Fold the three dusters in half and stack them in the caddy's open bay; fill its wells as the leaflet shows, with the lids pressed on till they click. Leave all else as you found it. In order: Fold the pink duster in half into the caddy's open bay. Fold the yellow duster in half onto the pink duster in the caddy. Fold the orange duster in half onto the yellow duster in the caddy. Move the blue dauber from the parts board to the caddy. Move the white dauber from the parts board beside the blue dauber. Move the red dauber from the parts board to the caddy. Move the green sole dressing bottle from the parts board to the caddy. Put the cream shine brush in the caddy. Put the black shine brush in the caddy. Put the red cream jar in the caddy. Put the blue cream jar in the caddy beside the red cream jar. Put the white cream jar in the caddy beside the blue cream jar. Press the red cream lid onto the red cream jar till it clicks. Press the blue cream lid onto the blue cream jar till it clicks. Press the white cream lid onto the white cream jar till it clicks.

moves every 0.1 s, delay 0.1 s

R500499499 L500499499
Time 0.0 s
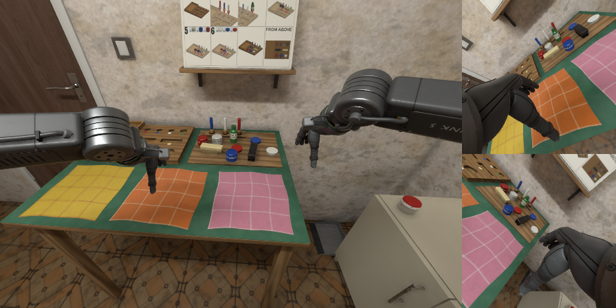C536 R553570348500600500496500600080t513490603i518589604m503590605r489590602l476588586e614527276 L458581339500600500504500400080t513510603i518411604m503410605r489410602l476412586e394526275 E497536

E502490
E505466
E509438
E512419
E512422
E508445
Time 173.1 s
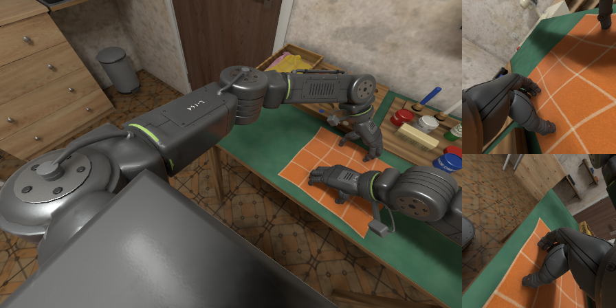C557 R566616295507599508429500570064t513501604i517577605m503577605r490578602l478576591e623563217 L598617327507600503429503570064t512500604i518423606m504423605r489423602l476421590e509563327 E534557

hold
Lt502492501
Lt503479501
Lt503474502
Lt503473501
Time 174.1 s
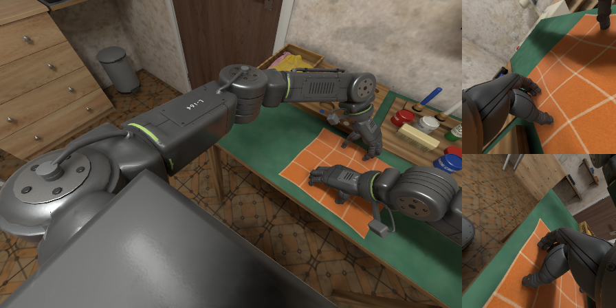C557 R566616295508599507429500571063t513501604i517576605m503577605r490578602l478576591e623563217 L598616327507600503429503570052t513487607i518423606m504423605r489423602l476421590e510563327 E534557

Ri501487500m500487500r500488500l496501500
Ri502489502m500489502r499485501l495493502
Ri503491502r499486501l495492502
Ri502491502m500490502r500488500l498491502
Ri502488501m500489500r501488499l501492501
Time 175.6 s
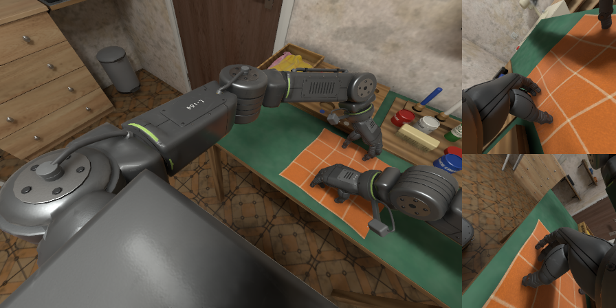C557 R566616296507599508429499571045t513501605i518569608m503548605r490553602l477554592e623563217 L598616327507600503429503570051t513487607i518423606m504423605r489423602l476421590e510563327 E534557

hold
R503504497i500482498 L501503497
R503503497 L501502497
hold
Ri500483498
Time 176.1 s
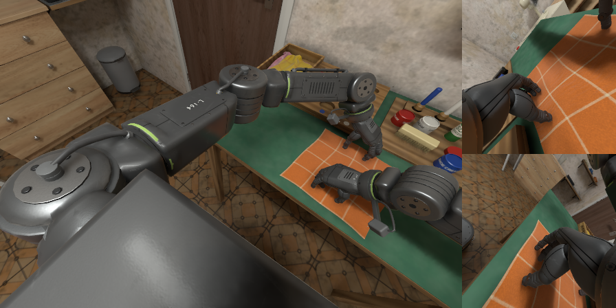C557 R566616295507599508429499571043t513501605i518565608m503548605r490553602l477554592e623563217 L598616327507600503429503570044t513479607i518423606m504423605r489423602l476421590e509563327 E534557

Ri499483497 L501501497
R501502498i499483497
Ri499484497
R501502498i499486497 L500501498
hold
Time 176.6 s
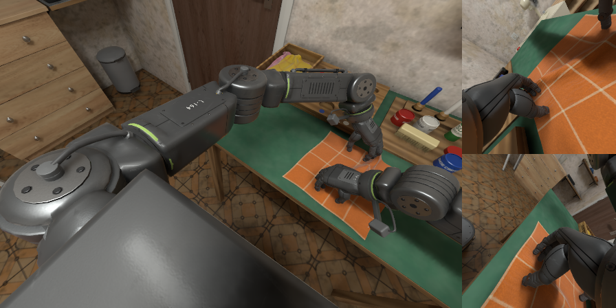C557 R566616295508599507429500571035t513501605i518550606m503548605r490553602l477554592e623562217 L598616327508600502429504570035t515471606i518423606m504423605r489423602l476421590e509563327 E534557

L499501499
hold
hold
L499495499500500501500
L499489499501500501500
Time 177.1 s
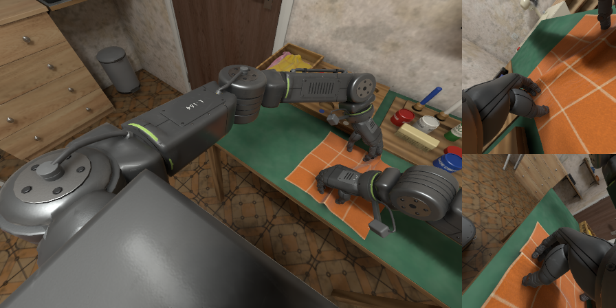C557 R566616295508599507429501570033t513501605i517544605m503548605r490553602l477554592e623562217 L598616327508600502429504570035t515470606i518423606m504423605r489423602l476421590e509563327 E534557

L499484499502500502500
L499483499502500502500
L499487499
hold
hold
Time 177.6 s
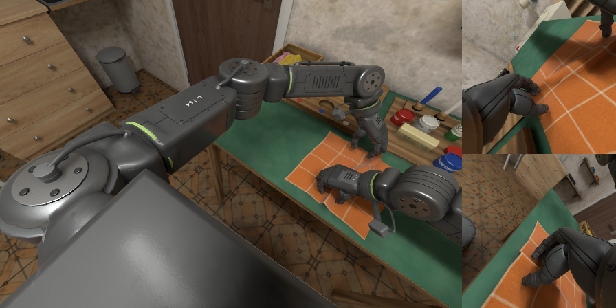C557 R566616295508599507429501570032t513501605i517544605m503548605r490553602l477554592e622562217 L598611326505600504429501570032t515468605i518423606m504423605r489423602l476421590e509559328 E534557

hold
Lt500507500
Lt499518500
Lt498524501
Lt498525500
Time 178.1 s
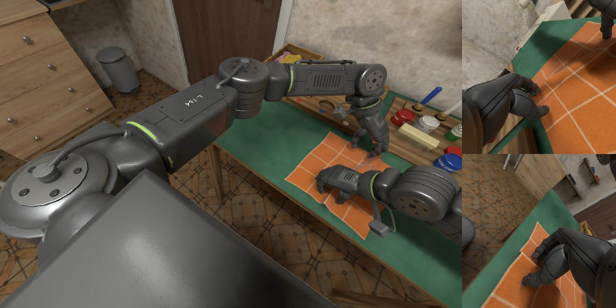C557 R566616295508599507429501570032t513501605i517544605m503548605r490553602l477554592e622562217 L598611326505600504429501570038t515473605i518423606m504423605r489423602l476421590e509559328 E534557

hold
Lt499509499
hold
hold
hold
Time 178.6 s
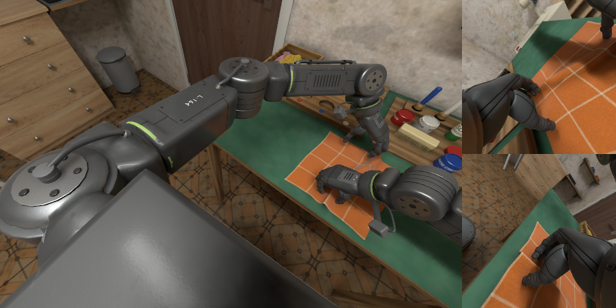C557 R566616295508599507429501570032t513501605i517544605m503548605r490553602l477554592e622562217 L598611326505600504429501570062t513498605i518423606m504423605r489423602l476421590e509559328 E534557

R499499499501500501500 L501499497
R499499499502500502500 L504499494
R500499499503500503500 L508499490501500500500
R500499499504500504500 L510501488
L508506490501500501500
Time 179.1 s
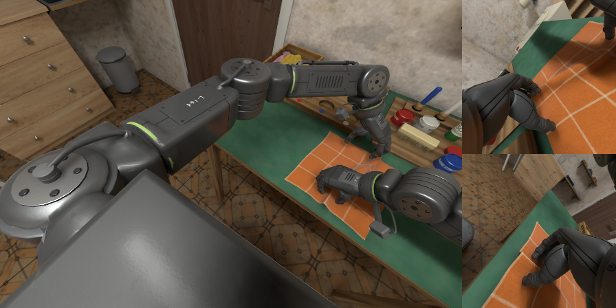C557 R566616295506599509429498571032t513501605i517544605m503548605r490553602l477554592e623563215 L599611325505600504429500570063t513498605i518423606m504423605r489423602l476421590e510559327 E534557

R499498500502500502500 L504511493
L501510497
R498499500
hold
hold
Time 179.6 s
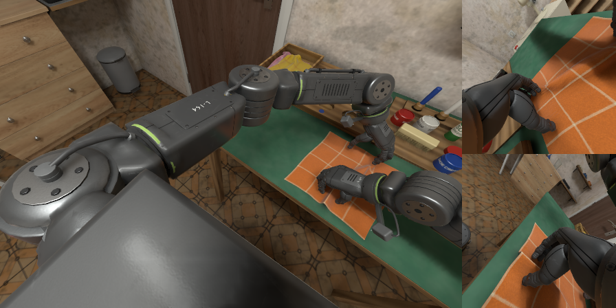C557 R566616295503599511429494570032t513501605i517543605m503548605r490553602l477554592e623563214 L602614322504600505429499570063t513498605i518423606m504423605r489423602l476421590e513561324 E534557

hold
hold
R499501500 L498500500
R499502500 L498501500
R499503500 L498503500
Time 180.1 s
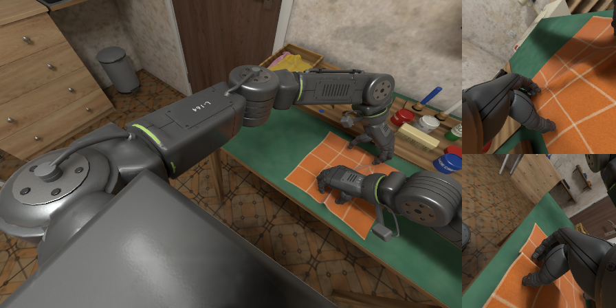C557 R566616295503599511429494570032t513501605i517543605m503548605r490553602l477554592e623563214 L602614322504600505429499570063t513498605i518423606m504423605r489423602l476421590e513561324 E534557

R499503500 L499503499
L499503499
L499503500
L499503500
L499502500
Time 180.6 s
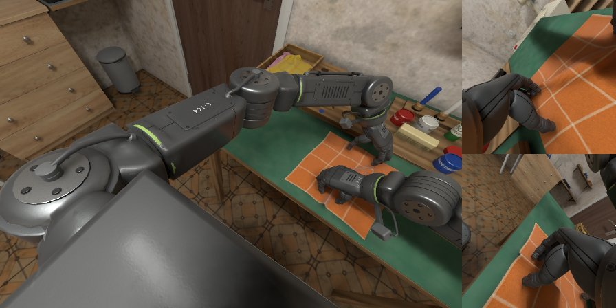C557 R566616295504599511429495570032t513501604i517543605m503548605r490553602l477554592e623563214 L602615323504600505429499570063t513498605i518423606m504423605r489423602l476421590e514562323 E534557

L499502500
L499502500
L499502500
R500502500 L499502500
hold
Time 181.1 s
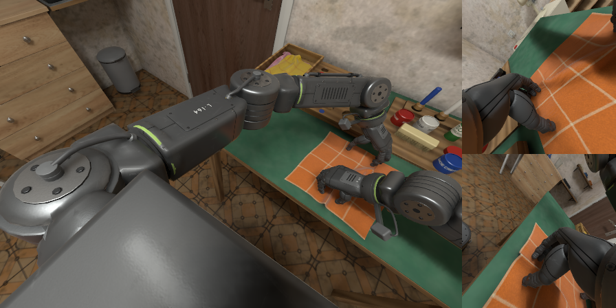C557 R566616295504599511429495570032t513501604i517543605m503548605r490553602l477554592e623563214 L602616323504600505429499571063t513498605i518423606m504423605r489423602l476421590e514562323 E534557

hold
hold
hold
hold
L499502500
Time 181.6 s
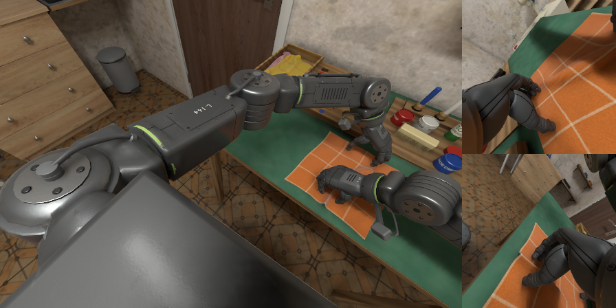C557 R566616295504599511429495570032t513501604i517543605m503548605r490553602l477554592e623563214 L602616323504600505429500571063t513498605i518422606m504423605r489423602l476421590e514562323 E534557

hold
hold
hold
Li499508500m500509500r500508500l499502501
Li499517500m500514500r500515500l498504501
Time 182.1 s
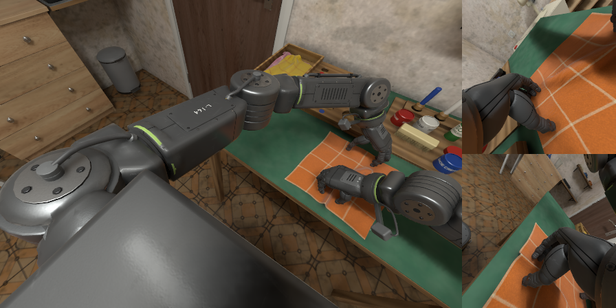C557 R566616295504599511429495570032t513501604i517543605m503548605r490553602l477554592e623563214 L602616323504600505429500571063t513498605i518422606m504423605r489423602l476421590e514563323 E534557

Li501510502m500514500
R499502500 Li502508502l499503501
L498502501i501509502l501506501
Li500512501
Li500515500l501504500
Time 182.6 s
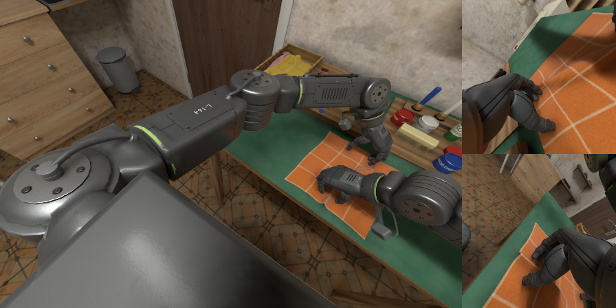C557 R566616295504599511429495570032t513501604i517543605m503548605r490553602l477554592e623563214 L602616323505600505429500570051t513498605i519430608m504438605r489437602l475428592e514562323 E534557

Li500518499l501504500
Li500518498l501504500
Li499518498l501505500
Li499518498
Li499517497
